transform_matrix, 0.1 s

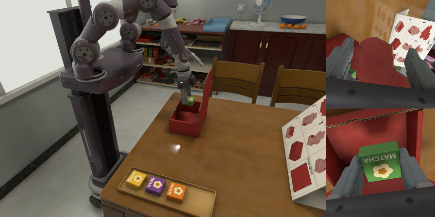R 429 34 915, 14 0 -99, -1 100 0, 55. L 430 206 1001, 81 -16 -57, 57 -1 82, 80. Base. Camera 660 -858 1432, -32 79 -53, 93 36 -3
right matrix: -0.990 -0.009 0.142 0.429 -0.009 1.000 0.001 0.034 -0.142 0.000 -0.990 0.915; gripper: 0.055
left matrix: 0.139 0.574 0.807 0.430 0.987 -0.014 -0.160 0.206 -0.080 0.819 -0.568 1.001; gripper: 0.080
base: 0.000 0.000 0.000

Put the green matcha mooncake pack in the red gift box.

right matrix: -0.990 -0.009 0.143 0.443 -0.009 1.000 0.000 0.037 -0.143 -0.001 -0.990 0.908; gripper: 0.052
left matrix: 0.139 0.574 0.807 0.429 0.987 -0.016 -0.159 0.206 -0.079 0.819 -0.569 1.001
